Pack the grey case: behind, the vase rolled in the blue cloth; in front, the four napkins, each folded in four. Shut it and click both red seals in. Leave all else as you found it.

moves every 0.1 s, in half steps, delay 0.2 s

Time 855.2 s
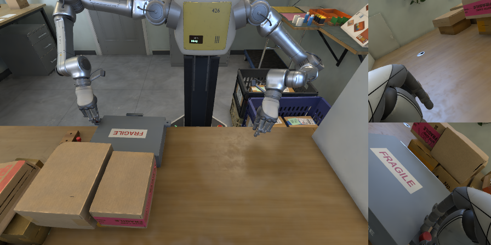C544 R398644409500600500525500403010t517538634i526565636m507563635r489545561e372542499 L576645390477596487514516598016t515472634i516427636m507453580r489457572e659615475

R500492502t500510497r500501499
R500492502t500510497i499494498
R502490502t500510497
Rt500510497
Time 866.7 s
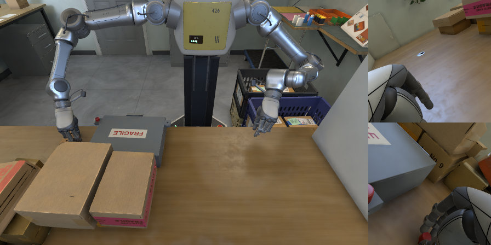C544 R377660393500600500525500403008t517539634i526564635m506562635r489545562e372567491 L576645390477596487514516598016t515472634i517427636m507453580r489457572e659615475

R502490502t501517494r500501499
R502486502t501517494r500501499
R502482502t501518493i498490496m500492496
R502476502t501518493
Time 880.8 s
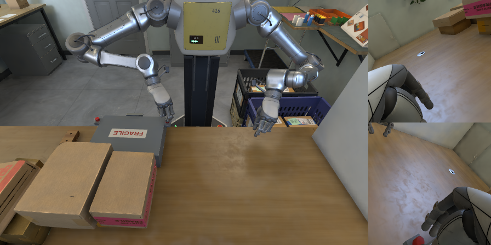C544 R480637405500600498553498415021t516533634i525569635m507569635r489543571e384582461 L576645390477596487514516598016t515472634i516427636m507453580r489457572e660615475

R500496500502496500500
hold
hold
hold
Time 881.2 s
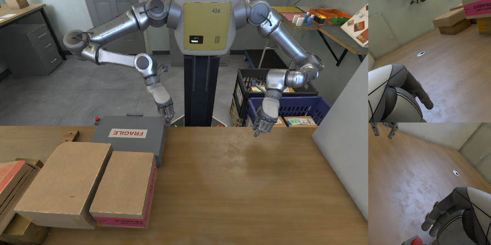C544 R480637405500600500557500418021t516533634i525569635m507569635r489543571e383580460 L576645390477596487514516598016t515472634i516427636m507453580r489457572e660615475

Rt501504500i501508501m500502501
Rt504522497i503533500m500513504r500499511
Rt509549485i504562488m500547503r498515543
Rt512560472i502568473m498577487r494565556
Rt510545474i500547472m497570476r492609520
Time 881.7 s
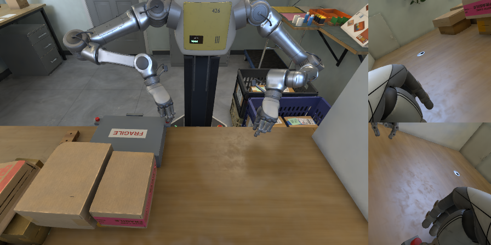C544 R480637405500600500557500418023t518547633i528593637m507579639r489542580e383580460 L576645390477596487514516598016t515472634i516427636m507453580r489457572e660615475

Ri499522482m498540478r495593486
Ri500507493r498546475
Rt500501499i498495505m500500499
Rt498491501i492469524m499466518r500487510
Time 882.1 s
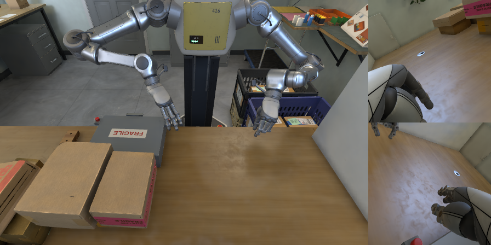C544 R480637405500600500557500418040t529600606i529653607m505659618r481651611e383580460 L576645390477596487514516598016t515472634i516427636m507453580r489457572e660615475

Rt496475496i489436529m499418512r503439524
Rt494455485i492422518m501400471r507400496
Rt495457483i499436503m503431450r507412452
Rt497474485i502465497m502475459r503455447
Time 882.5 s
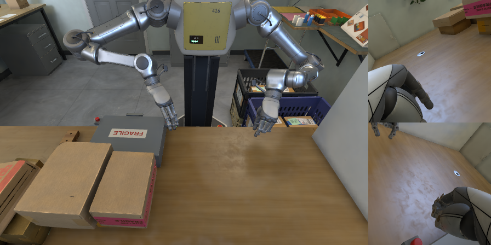C544 R480637405500600500557500418000t527585604i518605637m504593634r483611629e383580460 L576645390477596487514516598016t515472634i516427636m507453580r489457572e660615475

Ri501488498m501496485
Rt499496498i500495499m500499493r501499493
Ri500495499m500500495r501501495
R500502504i500495499
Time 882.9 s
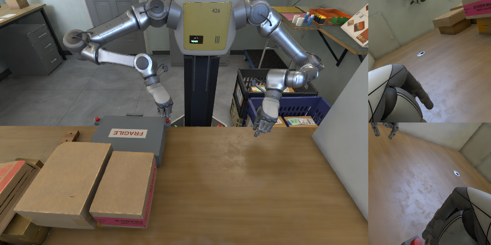C544 R480637405500600500557500418000t523549588i518557636m507547585r489542575e383580460 L576645390477596487514516598016t515472634i516427636m507453580r489457572e660615475

R498504504m500500499
R498506504
R496506504
R496506506
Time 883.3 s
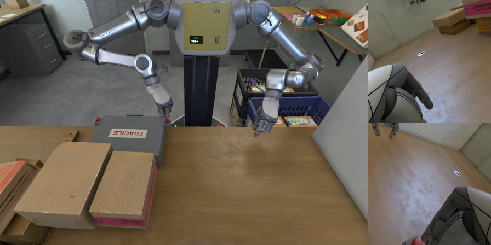C544 R480637405500600500557500418000t523548587i519551634m506547580r490544571e383581461 L576645390477596487514516598016t515472634i516427636m507453580r489457572e660615475

R496506506
R498504504
hold
hold
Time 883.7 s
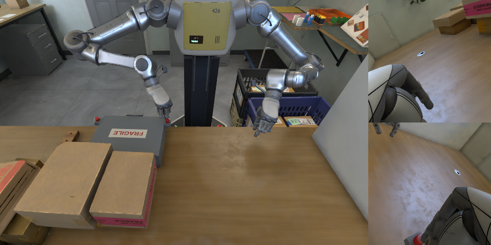C544 R479639406500600500557500418000t523548587i519550634m506547580r490544571e383582462 L576645390477596487514516598016t515472634i516427636m507453580r489457572e660615475

R502502500
R502504500
R502504500
R502504500
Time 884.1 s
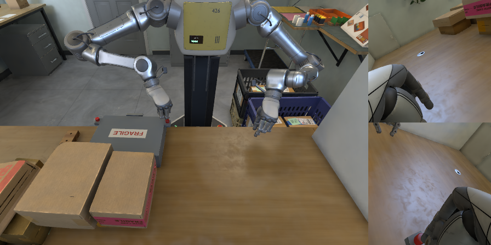C544 R479640405500600500557500418000t523548587i519550634m506547580r490544571e383582462 L576645390477596487514516598016t515472634i516427636m507453580r489457572e660615475

hold
hold
hold
R498502502i500502501
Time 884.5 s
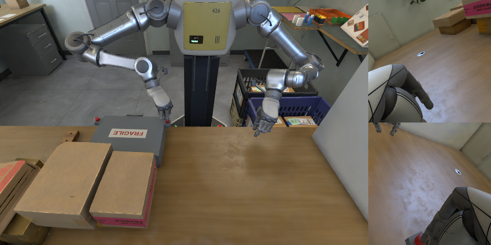C544 R479640405500600500557500418000t523548587i519550634m506547580r490544571e383583462 L576645390477596487514516598016t515472634i516427636m507453580r489457572e660615475

R498504502
R498506502i500503501
R498510502i499503501
hold
R498512504
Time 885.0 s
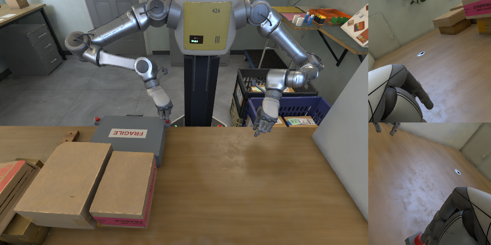C544 R479640405500600500557500418000t523548587i519550634m506547580r490544571e383583462 L576645390477596487514516598016t515472634i516427636m507453580r489457572e659615475

R498514504i499504501
R496516504
Ri499505502
Ri499505502
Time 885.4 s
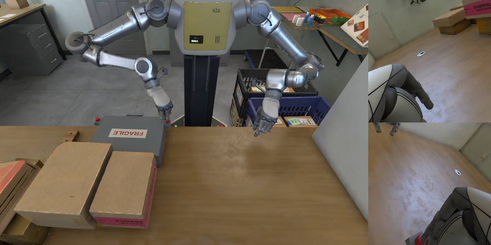C544 R480641405501600499557499418000t522548587i519549634m506547580r490544571e383584462 L577645390477596487514516598016t515472634i516427636m507453580r489457572e659615475

Ri499506502
hold
Ri499506502
R496516504i499507502
R496518504
R496520504
R496522502
R496524504i498508502
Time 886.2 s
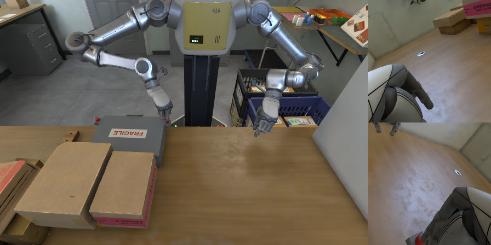C544 R480641405501600499557499418000t522548587i519549634m506547580r490544571e383584462 L577645390477596487514516598016t515472634i516427636m507453580r489457572e659615475

R496524504
R496526504
R496528504i498509503
Ri498512504
R494528506i498510503
Ri498512503
Ri498509503
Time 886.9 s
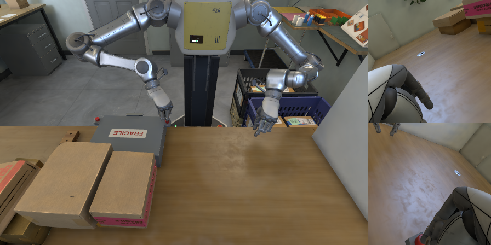C544 R480641405501600499557498418000t522548587i519549633m506547580r490544571e384584462 L577645390477596487514516598016t515472634i516427636m507453580r489457572e659615475

Ri498510503
R494530506i498512504
R494532506
hold
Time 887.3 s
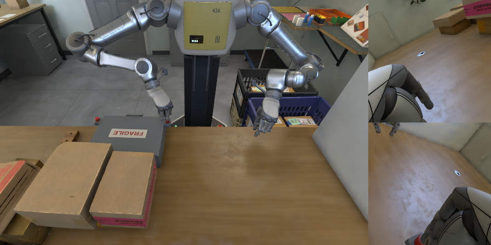C544 R480641405501600499557498418000t523548587i519548633m506547580r490544571e383584462 L577645390477596487514516598016t515472634i516427636m507453580r489457572e659615475

R496534504i497514504
R496536504
R494536506
hold
Ri497516505
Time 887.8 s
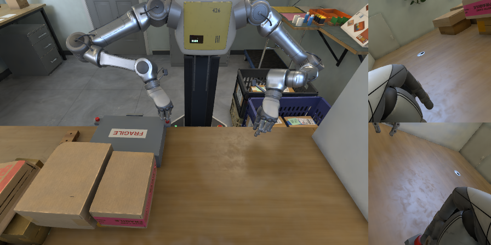C544 R480641405501600498557498418000t523548587i519548633m506547580r490544571e384584462 L577645390477596487514516598016t515472634i516427636m507453580r489457572e659615475

Ri497517505
Ri497518505
R494538506i497519505
Ri497518505
R494540506
R494542506i497519505
R494544508
R494546508i496521505
Ri496523505
Ri496525506
R498500498500500500500i496524505
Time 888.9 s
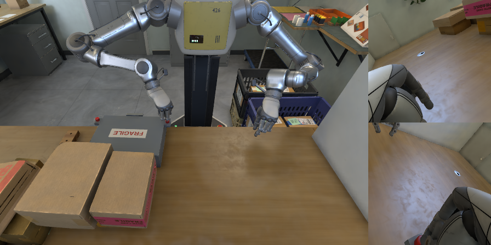C544 R480641405501600498557498418000t522547587i519547633m506547580r490544571e384584462 L577645390477596487514516598016t515472634i516427636m507453580r489457572e659615475

Ri496525505
Ri496525504
Ri501494500
Ri502485498
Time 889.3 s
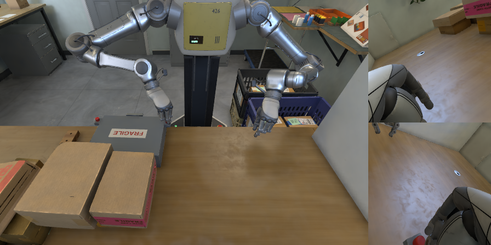C544 R480642403501600499557498418000t523548587i515573638m506547580r490544571e384585462 L576646389477596488514516598016t515472634i516427636m507453580r489457572e659615475

R500492504i502484497
R502484502502500502500
R502480502i501497499
R502482504500502502500i501497499
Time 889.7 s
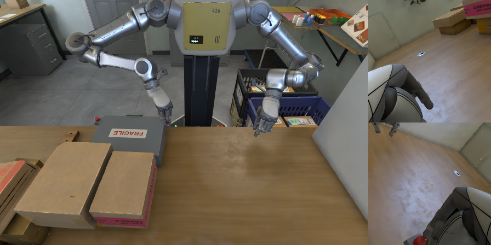C544 R480640404501600499557499418000t523548587i518557636m506547580r490544571e384583462 L576645390477596487514516598016t515472634i516427636m507453580r489457572e660615475

R500488508
R502492512500500500500i500498500
R502496510i500498500 L500500502
Ri500497499
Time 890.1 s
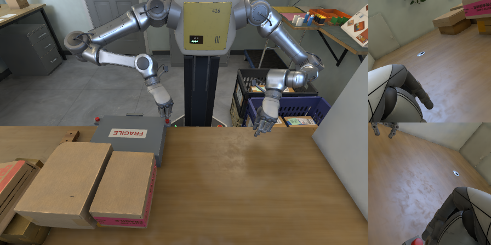C544 R480637405500600499557499417000t523548587i518555635m506547580r490544571e383582461 L576645390477596487514516598016t515472634i516427636m507453580r489457572e660615475

hold
hold
Ri500499500
hold
Rt499500508i499508502m500500504
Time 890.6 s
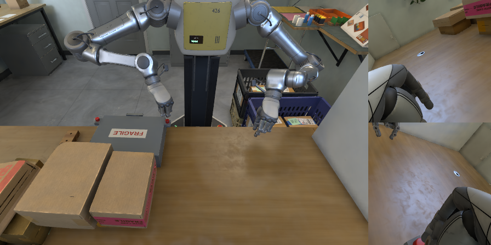C544 R480637406500600499557499418000t523548587i519552634m506547580r490544571e384582461 L576645390477596487514516598016t515472634i516427636m507453580r489457572e660615475

Rt496492531i500529505m499505524
Rt490467545i503547503m499526544
Rt488449535i504548499m500550545
Rt491454514i506535495m501552528
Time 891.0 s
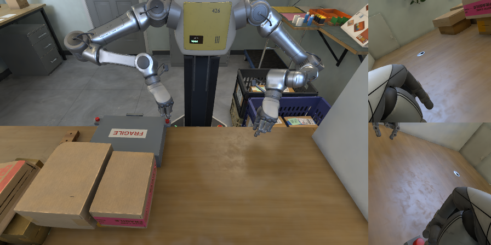C544 R480637406500600499557499418012t518538620i519578639m505554608r490544571e384582461 L576645390477596487514516598016t515472634i516427636m507453580r489457572e660615475

Rt496473500i505518496m501536508
Rm501519501
hold
Ri501502500m500503500
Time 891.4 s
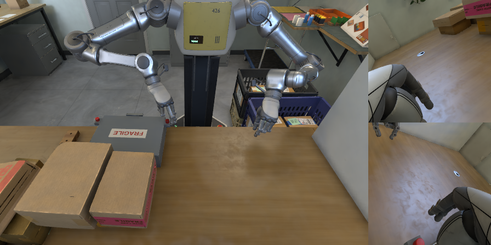C544 R480637406500600499557499418102t509491633i525610636m506609635r490544571e384582461 L576645390477596487514516598016t515472634i516427636m507453580r489457572e660615475

hold
Rt500503501m500499500
R498500502t500504501i500499500
Rt500509502i499495501m500496500r500500499
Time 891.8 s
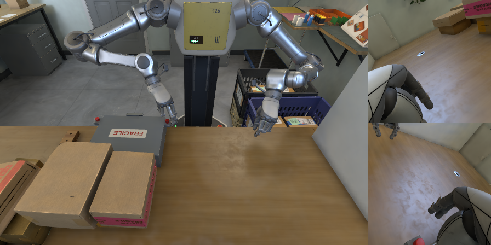C544 R480637406500600499557499418104t509491633i526611635m507612635r490544571e384582461 L576645390477596487514516598016t515472634i516427636m507453580r489457572e660615475

Rt500502500i500496500m500497500r499500500
R500500502t500501499i500497500m500496500
Rt499503500i500498500
Rt500498500i500499500m500499500
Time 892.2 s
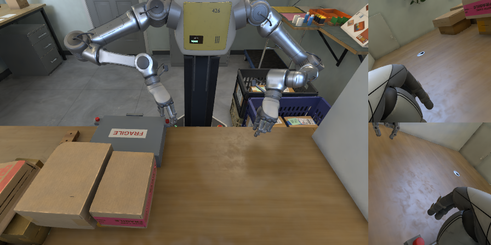C544 R480637406500600499557499418095t510496634i526606635m507608635r489544571e383582461 L576646390477596487514516598016t515472634i516427636m507453580r489457572e660615475

Rt500502500i500499500m500499500
Rt500509501i500496501m500495500r501500498
Rt500500499i500498500m500497500r501500500
R500500502t500500499i500498500m500497500r500500501
Rt499503500i500498500m500497500r500500501
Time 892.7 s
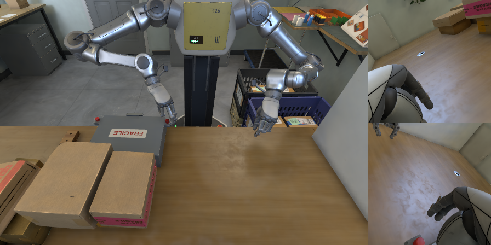C544 R480637406500600499557499418085t511502635i526602636m507603635r489544570e383582461 L576646390477596487514516598016t515472634i516427636m507453580r489457572e660615475

Rt500499500i500501500m500499500
Rt500503500i500499500m500498500
Rt500499499i500500499
R500500502t500502500i500497500m500498500
Rt500502500i500499500m500498500
R500502502t500510501i500496501m500494500r500500498
Rt500501500i500498500m500498500r500500501
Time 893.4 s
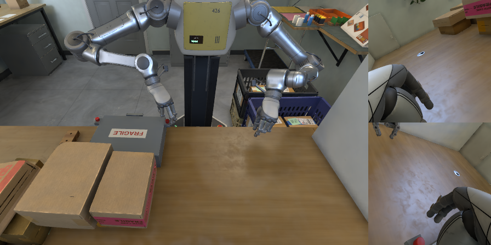C544 R480637406500600499557499418082t511502634i525600636m506600635r489544571e383582461 L576646390477596487514516598016t515472634i516427636m507453580r489457572e660615475

R498502502t500502500i500497500m500496500r500500501
R498502500t500502499i500497499m500495500
R500504500t501506500i500494500
Rt500503500i500496500m500495500
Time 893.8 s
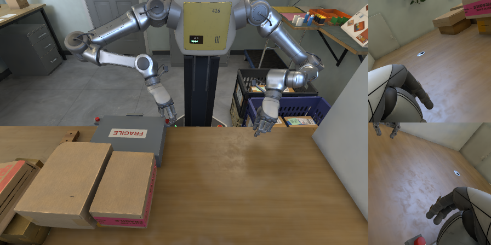C544 R480638406500600499557499418073t511507634i525597636m506595635r489544571e383583462 L576646390477596487514516598016t515472634i516427636m507453580r489457572e660615475

R500502502t501503500i500495500m500495500
R498502502t501504500i500495500m500495500
R500504502t501507500m500495500
R500504502t501504500i500495500m500495500
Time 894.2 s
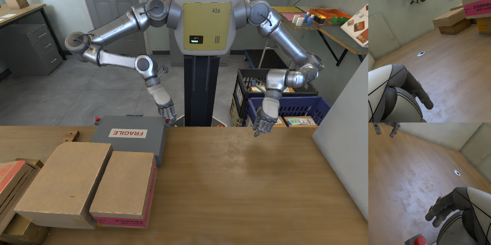C544 R480639406500600499557499418061t512512634i525590636m506588636r489544571e384583462 L576646390477596487514516598016t515472634i516427636m507453580r489457572e660615475

R500504502t501504500i500495500m500495500
R500504502t501504500i500494500m500495500
R500506502t501507500i500495500m501495500
R500508502t501505500i500494500m501495500
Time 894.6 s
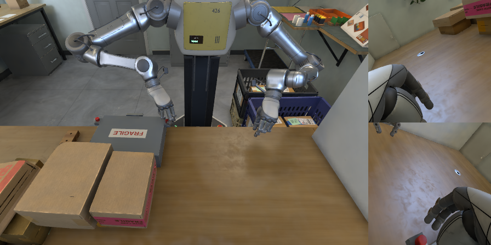C544 R480640406500600499557499418049t513518634i525584636m506582636r489544571e384584462 L576646390477596487514516598016t515472634i516427636m507453580r489457572e660615475

R500508502t501504500i500494500m500495500
R500508500t501504500i500494500m500494500
R500506500t501504500i500494500
Rt501504500
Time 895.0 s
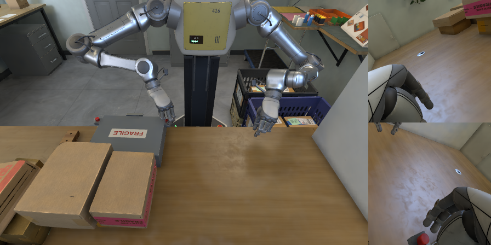C544 R480642406500600499557499418036t514524634i525576636m507575636r489544571e384586462 L576646390477596487514516598016t515472634i516427636m507453580r489457572e660615475

R500500502m500498499
Rt501509498i500495499m500496498r500500498
Rt500502500i501500500m500501500r499500500
Ri500501500m500502501r500500501
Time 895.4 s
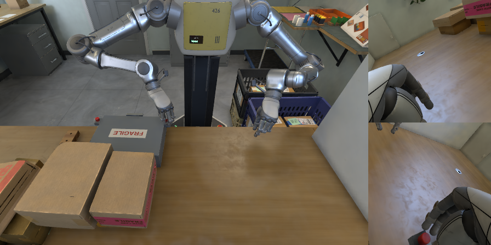C544 R480643405500600499557499418026t515529634i525571636m507571635r489544571e384586462 L576646390477596487514516598016t515472634i516427636m507453580r489457572e660615475

Ri500501500m500501501r500500501
hold
R498500502t500501500i500499500m500498500
Rt500505499i500498499m500498499r500500499
R500502502t500501500i500499500m500499500r500499500
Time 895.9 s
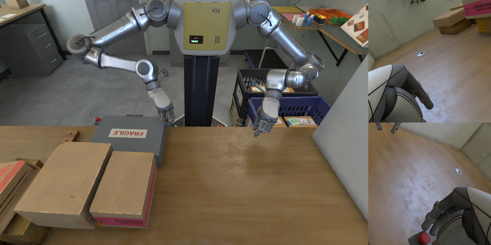C544 R480643405500600499557499418024t515530634i526570635m507570635r489544572e384586463 L576646390477596487514516598016t515472634i516427636m507453580r489457572e660615475

Rt500501500m500499500r500499500
Rt500503499i500499500m500499500r500500499
Rt500500501i500499500r500501500
R500500502t500504499i500498499m500498499r500501500
Rt501510497i499495499m499495498r500501497
Rt500499500i500501500m500501500r500500501
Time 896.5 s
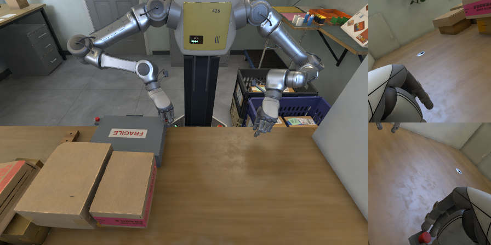C544 R480644405500600499557499418018t516534634i526568635m507568635r489544571e384586463 L576646390477596487514516598016t515472634i516427636m507453580r489457572e660615475

Rt499495501i500502501m500502501r500499501
Ri500503501m500501502
Rm500497501
Rm500495500
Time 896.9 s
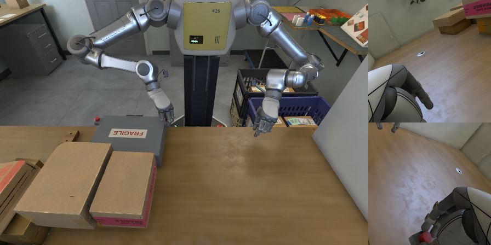C544 R480644405500600499557499418019t516534634i525568635m507568635r489543571e384587463 L576646390477596487514516598016t515472634i516427636m507453580r489457572e660615475

Rm500495500
Rm500495500
Ri500499500m500499500
Rt500505499i500497499m500498498r500500499
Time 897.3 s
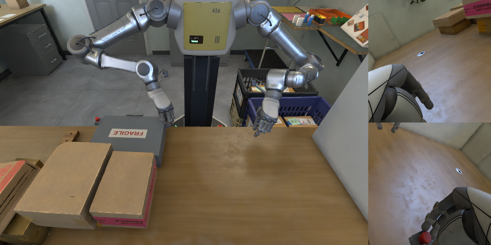C544 R480644405500600499557499418018t516532634i525569636m507563636r489543571e384587463 L576646390477596487514516598016t515472634i516427636m507453580r489457572e660615475

Rt501509498i500495499m500496498r500500497
Rt501511497i500495498m500495497r500500497
Rt500506498i500498499m500496498r500500497
Rt500504499r500500497
Rt500503499r500500497
Rt500504499r500501497
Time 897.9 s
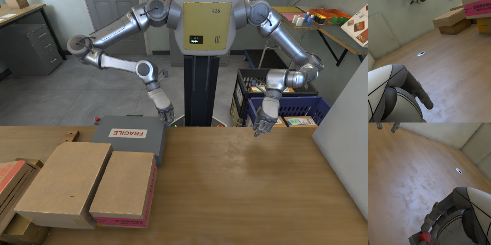C544 R480644405500600499557499418011t516537633i526566634m507562635r489543567e384587463 L576646390477596487514516598016t515472634i516427636m507453580r489457572e660615475

Rt500504499r500501497
Rt500504499r500501497
Rt500504499
Rt500505499i499498500r500501498
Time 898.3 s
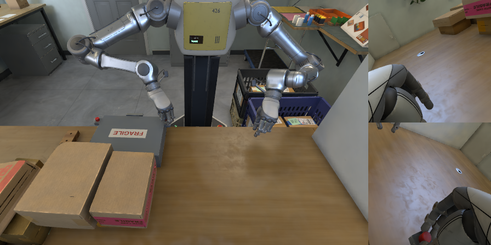C544 R480644405500600499557499418011t516537633i526566634m507562635r489544563e384587463 L576646390477596487514516598016t515472634i516427636m507453580r489457572e660615475

Rt500505499m499496499
R500496502t500505499r500502499
R500494502t500506498i500497499m500495498
R500494502t500505499
R500492502t500505498
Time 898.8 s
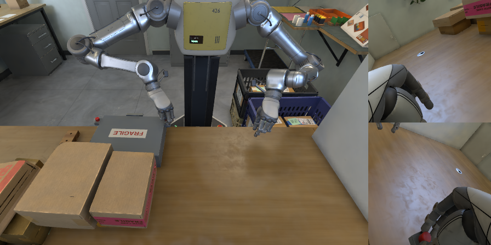C544 R480643405500600499557500418011t516537633i525566635m506562635r489546561e384586463 L576646390477596487514516598016t515472634i516427636m507453580r489457572e660615475

Rt500506498m500495498
R500492502t500508498i499496500
Rt500508498i499496499m499495498
Rt500508498m499494498
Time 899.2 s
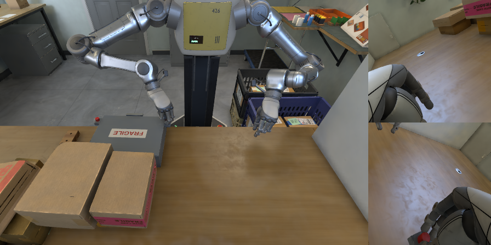C544 R479643405500600499557500418010t516537633i525565635m507561635r489547561e384586463 L576646390477596487514516598016t515472634i516427636m507453580r489457572e660615475

Rt500509498i499495499
Rt500509497
Rt500507498i500496499m500497499
Rt500502499i500499499m500499499
Rt500499500i500501500m500501500
hold
Rt500499500i500501500m500501500
Rt500499500i500501500m500502500
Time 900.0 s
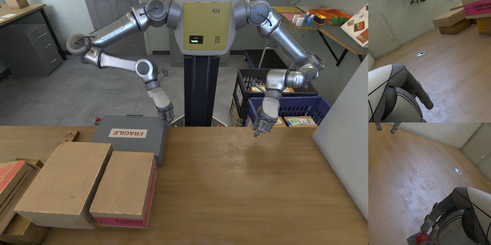C544 R480642405500600499557499418012t516536634i525566635m506561635r489547561e384586462 L576646390477596487514516598016t515472634i516427636m507453580r489457572e660615475

Rt500497500i500503500m500504500
Rt499494500i500507500m500510500r500499503
Rm500510500r500499506
R500498502t499496500i500503500r500499506
Rr500499505
Rr500498504
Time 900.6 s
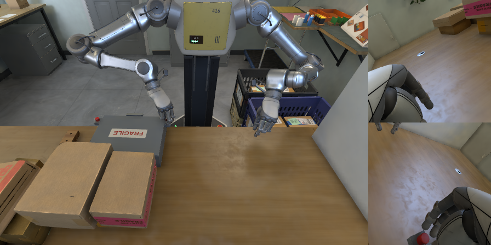C544 R480642405500600499557499418026t515530634i525573635m506571635r489546565e384586462 L576646390477596487514516598016t515472634i516427636m507453580r489457572e660615475

R500498502t500498500i500501500m501502500r500498504 Lt500502500i500498500
R500492502t499494500i500505500m501505500 Lt499505500i500495500
R500486502t499491500i500508500m500508500r500500501 Lt499508500i500492500
R500480500500498500500t498490500i500510500m500510500 Lt498510500i499490500
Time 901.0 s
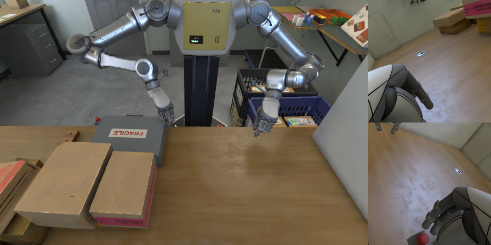C544 R480642405500600499557499418029t515528634i525574635m507574635r489543571e384585462 L576646390477596487514516598018t515473634i517426636m507453580r489457572e660615475

R502474496t498489500i500510500m500510500 Lt498511500i499489500
R504464490500498500500t498489500i500511500m500511500 Lt498511500i500489500
R504458486500496500500t498489500i500511500m500511500 Lt498511500i500489500
R506452482t498490500i500511500m500511500 Lt498510500i500490500
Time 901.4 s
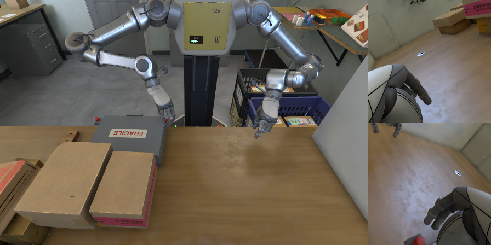C544 R480638405500600499557500418055t513515634i525586635m507586635r489543571e384581460 L576646390477596487514516598036t513485634i516413636m507453580r489457572e660615475

R508450480500498500500t498490500i500510500m500510500e508460472 Lt498510500i500490500
R510448478500498500500t498489500i500510500m500510500 Lt498510500i500490500
R510448476500496500500t498489500i500510500m500510500 Lt498511499i500490499
R508450476t498490499i500510499m500511500 Lt499509499i501491499
